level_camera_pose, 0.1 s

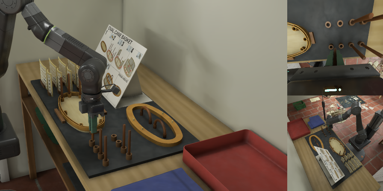R -158 727 1204, 0 100 0, 46 0 -89, 9. Base. Camera 824, 2 44 90, 100 -4 0
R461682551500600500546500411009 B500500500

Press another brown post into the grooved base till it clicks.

R453680563500600500546500411000
